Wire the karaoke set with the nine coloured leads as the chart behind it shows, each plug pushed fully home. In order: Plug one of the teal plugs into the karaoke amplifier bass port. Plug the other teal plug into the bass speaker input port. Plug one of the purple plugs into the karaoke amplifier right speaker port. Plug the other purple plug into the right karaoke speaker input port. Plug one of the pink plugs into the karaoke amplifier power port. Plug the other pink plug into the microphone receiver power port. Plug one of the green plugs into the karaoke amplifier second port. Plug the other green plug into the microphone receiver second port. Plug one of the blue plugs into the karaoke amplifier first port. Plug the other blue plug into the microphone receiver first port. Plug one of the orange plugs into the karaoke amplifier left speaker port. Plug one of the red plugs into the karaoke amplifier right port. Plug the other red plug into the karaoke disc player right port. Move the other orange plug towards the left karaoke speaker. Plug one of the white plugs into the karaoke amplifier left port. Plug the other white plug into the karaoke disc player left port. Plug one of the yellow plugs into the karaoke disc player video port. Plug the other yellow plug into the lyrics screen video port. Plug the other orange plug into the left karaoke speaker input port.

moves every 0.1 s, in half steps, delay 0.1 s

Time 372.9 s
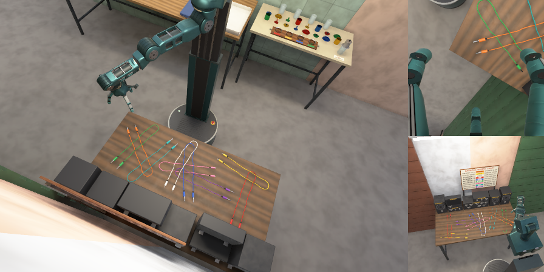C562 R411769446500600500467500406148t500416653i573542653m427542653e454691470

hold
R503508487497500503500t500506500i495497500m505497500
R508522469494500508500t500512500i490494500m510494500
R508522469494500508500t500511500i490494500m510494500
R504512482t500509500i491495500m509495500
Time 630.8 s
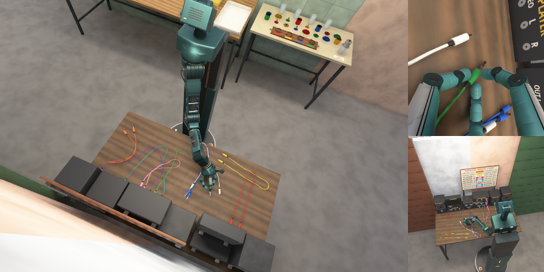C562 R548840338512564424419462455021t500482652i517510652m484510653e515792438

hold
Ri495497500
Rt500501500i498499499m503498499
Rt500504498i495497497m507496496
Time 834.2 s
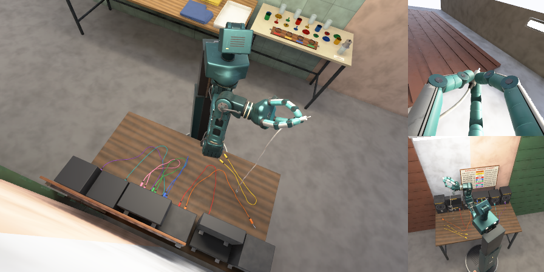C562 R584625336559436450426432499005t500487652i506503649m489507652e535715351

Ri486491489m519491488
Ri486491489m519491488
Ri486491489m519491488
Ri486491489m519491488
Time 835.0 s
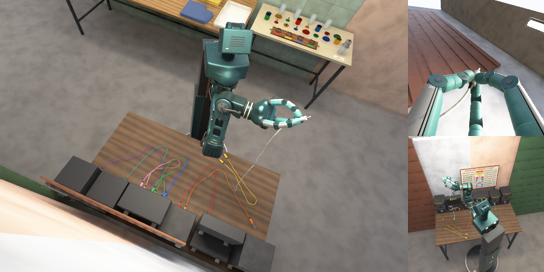C562 R584625336559436450426432499005t500487652i506503649m489507652e535715351

Rt501515492i486491489m519491488
Rt501515492i486491489m519491488
Rt501515492i486491489m519491488
Rt501515492i486491489m519491488
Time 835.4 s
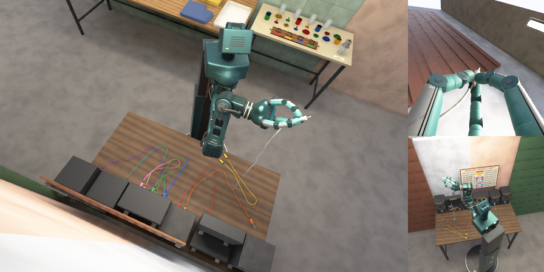C562 R584625336559436450426432499005t500487652i506503649m488507652e535715351

Rt501515492i486491490m519491489
Rt501515492i486491490m519491489
Rt501515492m519491489
Rt501515492i486491489m519491488
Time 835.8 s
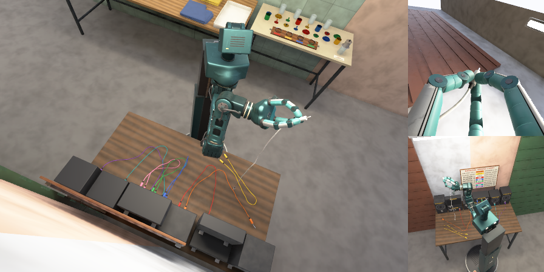C562 R584625336559436450426432499005t500487652i506503649m488507652e535715351

Rt501515492i486491489m519491488
Rt501515492i486491489m519491488
Rt501515492i486491490m519491489
R497508486504500500500t501515492i486491490m519491489
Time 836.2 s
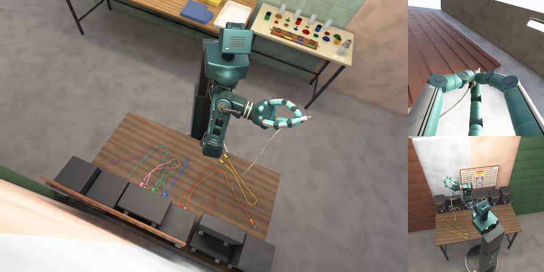C562 R584625336559436450426432499005t500487652i506503649m488507652e535715351

R494522468510498499500t501515492i486491489m519491488
R491536447514498497500t501515492i486491489m519491488
R488548431518496495500t501515492i486491489m519491488
R486556425520496495500t501515492i486491490m519492489
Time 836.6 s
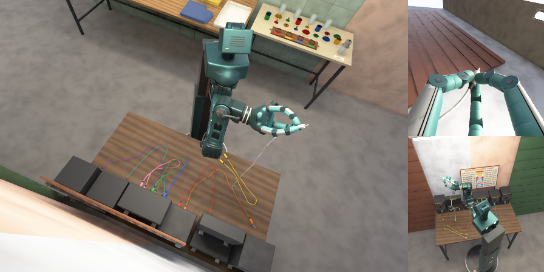C562 R583631327559440446425434492005t500487652i506503649m488507652e535721351

R486562429520496493500t501515492i486491490m519492489
R487568449514496493500t501515492i486491490m519492489
R489574475508496492500t501515492i486491489m519492488
R493570514503490488500t501515492i486491489m519492488
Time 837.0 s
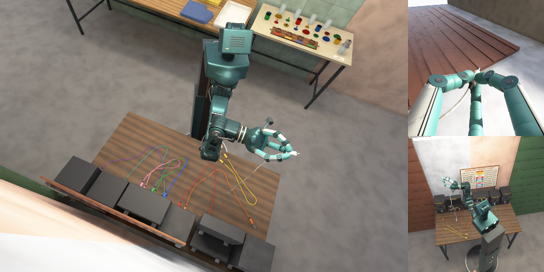C562 R580643315558444441423439482005t500487652i506503649m488507652e535730352

R495562554495484484500t501515492i486491489m519492489
R494554576491482479500t501515491i485490488m520491488
R496552580491482477500t501517490i483489486m523490486
R498554578491482479500t501520488i480488484m525488483
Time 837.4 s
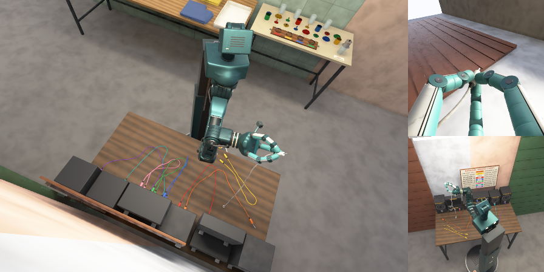C562 R579657323556436447418448476005t500487652i506503649m488507652e534750358

R496558576491482483500t501521487i479487482m527487481
R496564568493478490500t501521487i479487482m527487481
R495572560492472496500t501520487i479487482m527487481
R495576556492468498500i479487482m527487481
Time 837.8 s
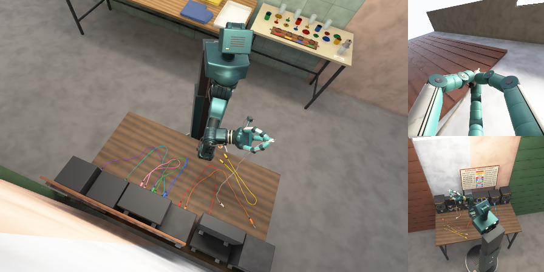C562 R578670340555427459416456466005t500488651i505503649m489507652e534769370

R495578554492466500500t501520488i479487482m527487481
R495576552492466500500t501520488i479487482m527487481
R495578552492466500500t501520488i479487482m527487481
R497578554492466498500t501520488i479487482m527487481
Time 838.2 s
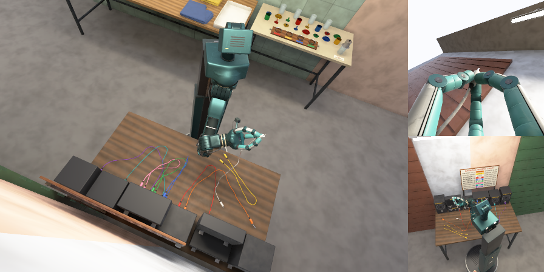C562 R577686352561425476426455450005t500488651i505503649m489507652e535782383

R497578554494466498500t501520488i479487482m527487481
R492578544498476502500t501520488i479487482m527487481
R482580529504490506500t501520488i479487482m527487481
R473578515511504511500t501520488i479487482m527487481
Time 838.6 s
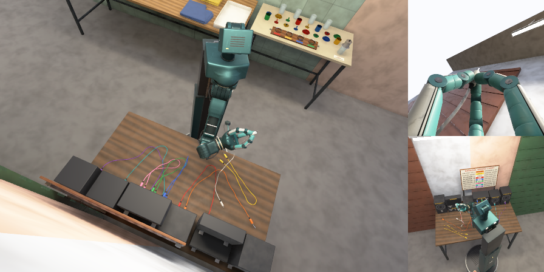C562 R576703363564424492438454436005t500488651i505503649m489507652e539791396

R466576504519516515500t501520488i479487482m527487481
R466574498525520515500t501520488i479487482m527487481
R466574496530522510500t501520488i479487482m527487481
R468576494530522504500t501520488i479487482m527487481
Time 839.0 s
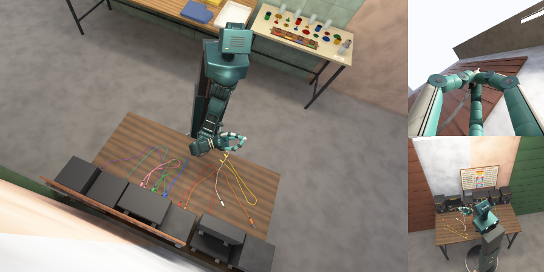C562 R569720365569432477436457436005t500488651i505503649m489507652e538797411

R468576494528522497500t501517490i483489486m523490485
R468576496526522491500t501515492i484490488m522490487
R468576496527522485500t501514493i485491489m520491488
R468576494523522481500t501514493i486491490m520492489
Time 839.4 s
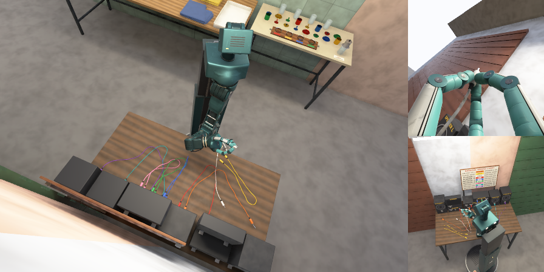C562 R561737363562439452426472440005t500488651i505503649m488507652e544801427

R468576494519524477500t501514492i486491489m520492488
R470572494513522475500t501515492i485491489m520491488
R474568495507518476500t501514492i486491489m520492488
R477570489511518489500t501514492m520492488
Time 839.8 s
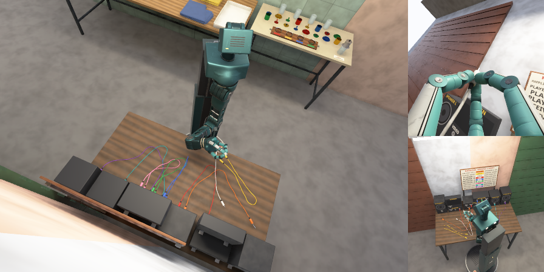C562 R553755361540437433413496452005t500487651i505503649m488507652e556801443

R479578479516518503500t501514492m520492488
R481574473521518513500t501516491i484490487m522490486
R480560469525520517500t501518490i481489485m525489484
R480548467527522517500t501520488i479487482m527487481
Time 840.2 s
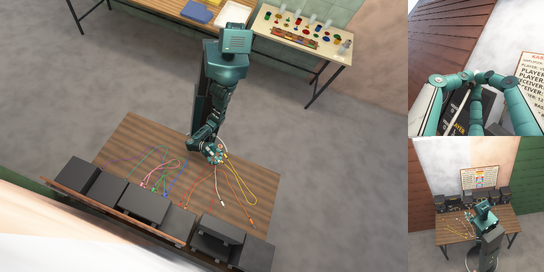C562 R549770357532445423407499462005t500487651i505503649m488507652e557801445

R480542465527522517500m527487481
R478540465529522518500t501520488m527487481
R478540465529522516500t501520488m527487481
R478540465527522515500t501520488m527487481
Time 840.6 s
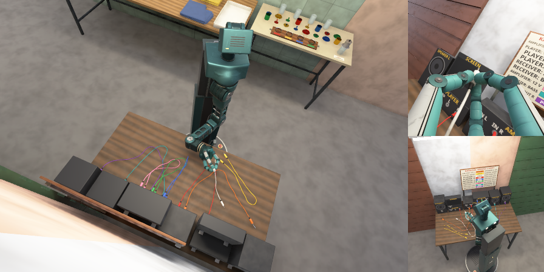C562 R544780349525466409403492477004t500488651i505503648m489507652e558800445

R480538465527522515500t501520488m527487481
R480536465529522516500t501520488m527487481
R480538463529520516500t501520488m527487481
R478540461529520516500t501520488m527487481
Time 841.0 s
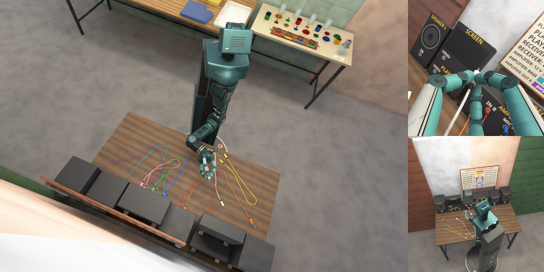C562 R539789341512487401402484490004t500488651i505503648m489507652e558800446

R478540459527522513500t501520488m527487481
R476540459527522513500t501520488m527487481
R476542459529522514500t501520488m527487481
R476542457529522514500t501520488m527487481
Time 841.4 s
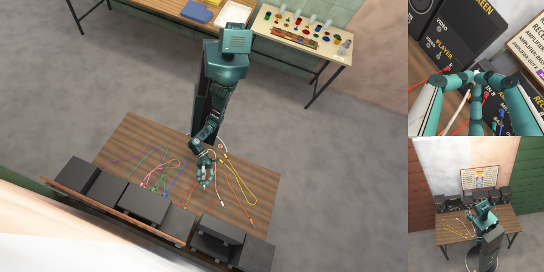C562 R534799332496508400403474502004t500488651i505503648m489507652e555801444

R477544453529522514500m527487481
R475546449529522514500m527487481
R471548444529522512500i480488483m527487481
R471544442526518509500m527487481
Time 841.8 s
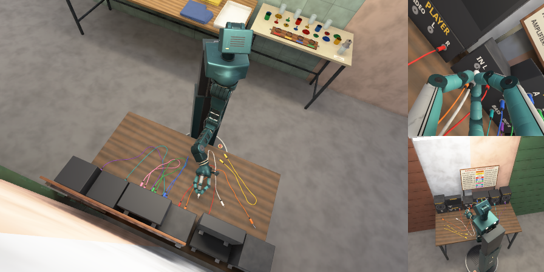C562 R528809322478528407408463511004t500488651i505503648m489507652e550801437

R473538442522514509500m527487481
R477528449516510507500m527487481
R482518461510506503500m527487481
R489510477m527487480
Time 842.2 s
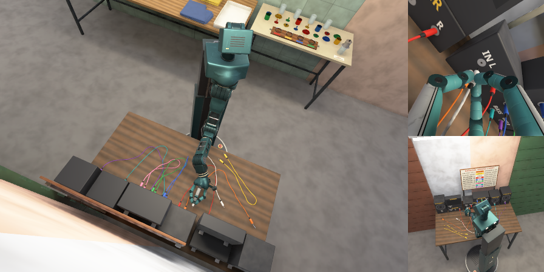C562 R522818310465540415412455515004t500488651i505503648m489507652e546800423

Rt501517490i484490487m523489485
R500500500500500500500t501514492i487492490m519491488
Rm519491488
Rm519491488
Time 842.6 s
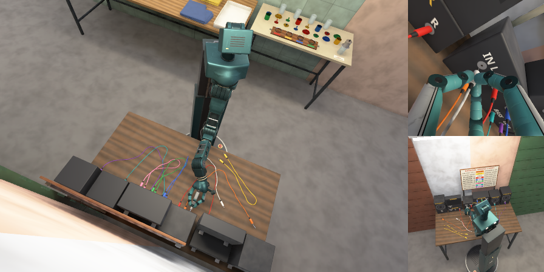C562 R520819307464541416412454515004t500487651i505503648m489507652e545800420

R500500498496500502500m519491488
R496500494488502505500m519491488
R496500492488502505500m519491488
R498498494m519491488
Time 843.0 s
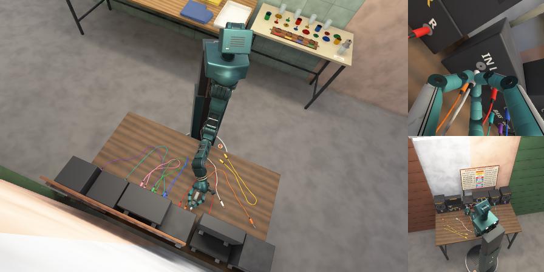C562 R520819306463536415413453518005t500487651i505503648m488507652e545800421

R496498494m519491488
R496500492i487492491m519491488
R496500492m519490488
R496500492m519490488
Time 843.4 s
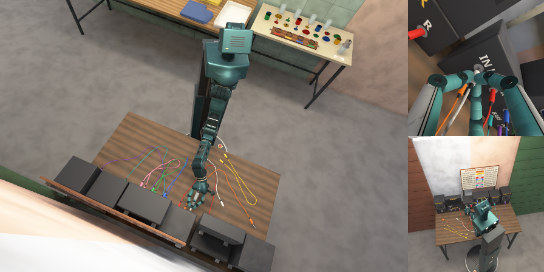C562 R519819304462535414414453519005t500487651i505503648m488507652e545800420

Rt500516491i485491489m521489486
Rt500519489i483490486m524488483
R498500496t500521488i481488484m527486481
Ri480488484m527486481
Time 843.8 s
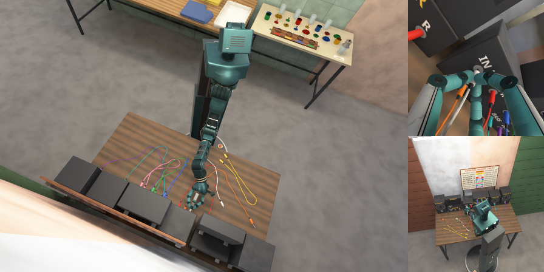C562 R519819304462535414414453519004t500487651i504503648m489507652e544800419

R498500496m527486481
R496500494i481488484m526486481
R497502490
R495500488
R495500488
R495500488
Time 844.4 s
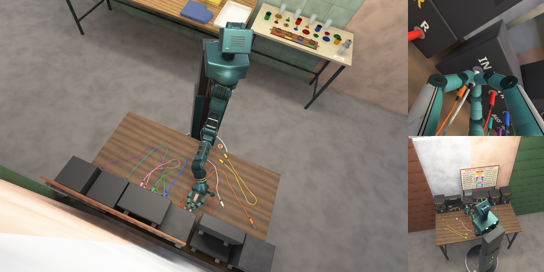C562 R519818303462535414414453519004t500487651i504502648m489506652e544799418

R493502486
R491502483
R491504481
R493506484i485492488
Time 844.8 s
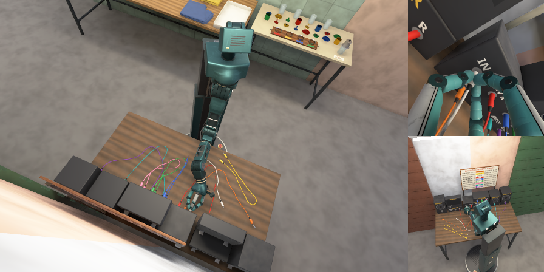C562 R518818301462534414414453519000t500489651i500500645m490506651e544799416

R493508484m526485481
R493506482
hold
hold
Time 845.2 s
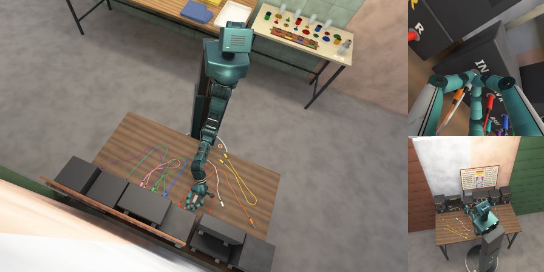C562 R518817301462535414414453519000t500489650i500500645m490506651e543799415

hold
hold
R498508494
R500508498t500518489i486492489m525486481
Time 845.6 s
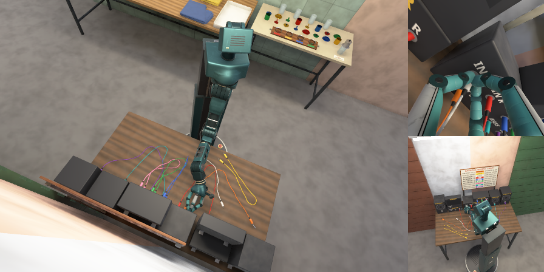C562 R517817300462535414414453519000t500489650i500500645m490506651e543799415

Rt500512493i493496494m518490487
Rt500500499i506504503m504498497
Rt500492502i516509507m494504501
Rt500491502i516509507m492505502
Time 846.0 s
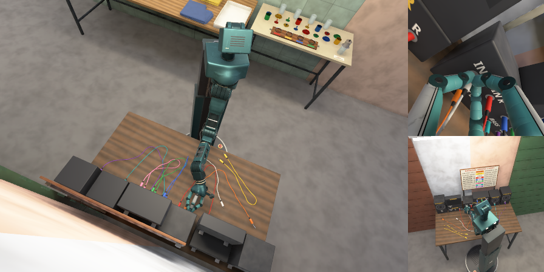C562 R517817300462534414414453519000t500489650i501500646m490506651e543799416

Rt500491503m491505503
hold
Rt500499500i505503501m499501500
R500500500t500501499
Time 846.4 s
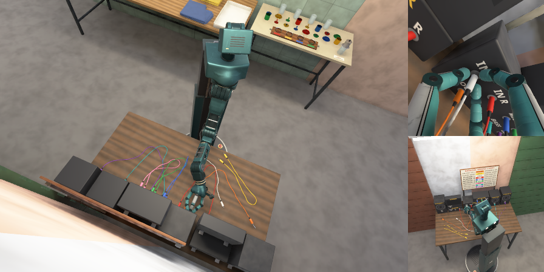C562 R518819300462535414414453519022t500479653i514508651m482511653e543799416

R502502502498500500500i505503502
R504504506m501500500
R503504510496498502500i504502502
R503502510i501501501
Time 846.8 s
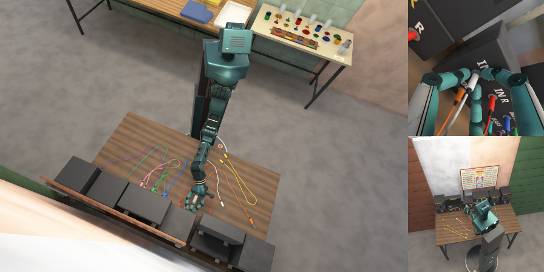C562 R518819301462534414414453519024t500480652i518510653m482510652e544799417

R503504512496498502500i499499500
R503504510496498502500i498499499
R503504510496498502500
R503504510
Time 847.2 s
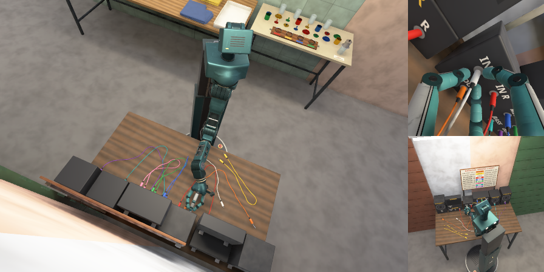C562 R519820303463531412414453519024t500480652i518511653m483510653e544800420

R502504506498500502500
hold
hold
R500500500t500502500i498499500m503498500
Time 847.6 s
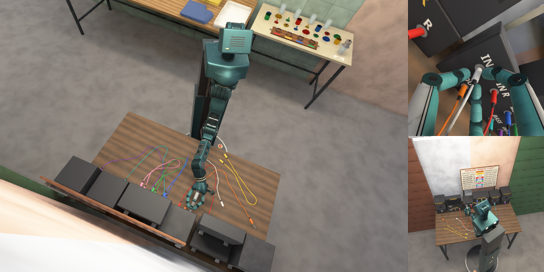C562 R519820304463529412415452520024t500480652i517510652m483510653e545800422

Rt500504500i496498500m505497500
Rt500504500i496498500
Rt500504500i496497500m505497500
Rt500504500i496497500m505497500
Rt500504501i496497500m505497500
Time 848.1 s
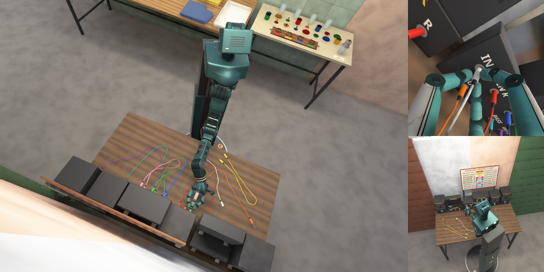C562 R519820304463529412415452520014t500485652i514508653m487507653e545800422

Rt500499500i495497500m501500499
Rt500504498i494497497m507496496
Rt500513492i484491489m518490488
Rt500518490i480488485m523487484
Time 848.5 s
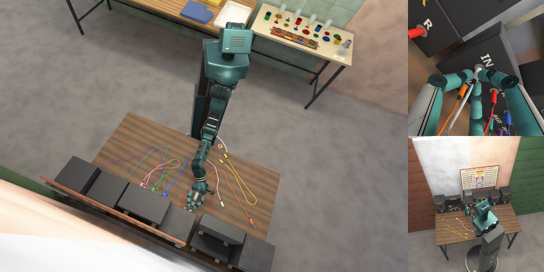C562 R519820304463529412415452520010t500485653i510506653m489506653e545800422

Rm521487485
Rt500516492i482489488
hold
Rt500517491i481489486m522487485
Rt500516491i482489487m521487486
Rm521487486
R500498502m520487486
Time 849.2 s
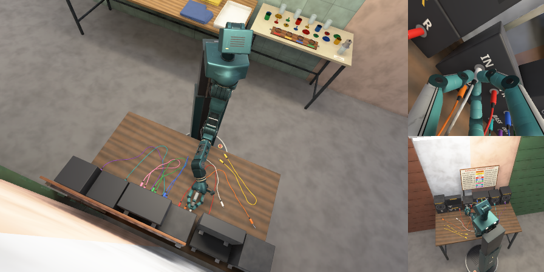C562 R519820304463529412415452520006t500487652i509505652m490506652e545800422

hold
R498498498
R496496494
R496498492
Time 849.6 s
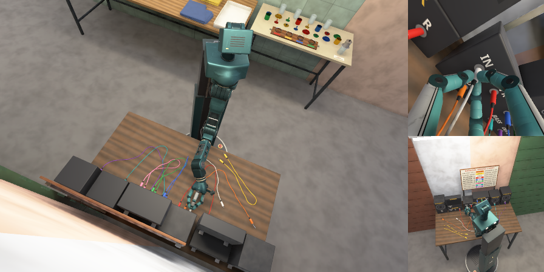C562 R519820304463529412414452519006t500487652i509505652m490506652e545800421

R495498488t500518489i480488485m523485483
R493500486t500520488i477486483m525484481
R493500482t500522487i475485481m528483478
R491498479m528483478
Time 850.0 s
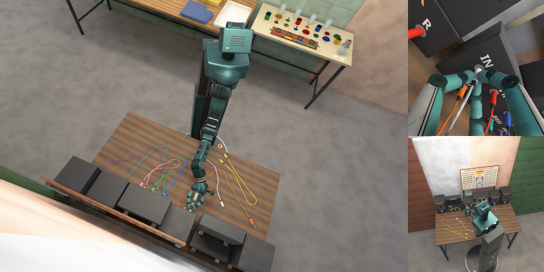C562 R519820304464529412414452519006t500488651i509505651m491505652e545800420

R491496477m527482478
R489498475i476485481m527482478
R491498479m527482478
R491498479i475485480
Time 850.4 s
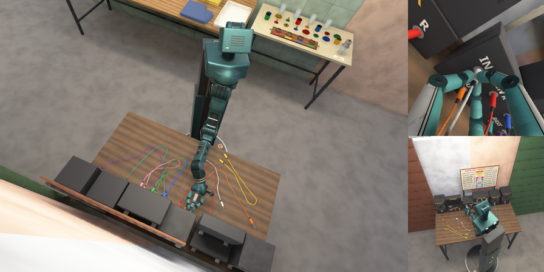C562 R518820303464530412414452519006t500488651i508505651m491505652e544800419

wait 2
R489498479
R489496477
R489498477
hold
R489500479
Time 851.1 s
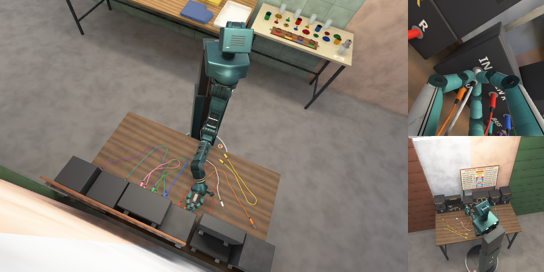C562 R518820302464530412414452519005t500487652i508504650m490506652e544800419

R489502479
R491500479
hold
R491500477
hold
hold
R489498479
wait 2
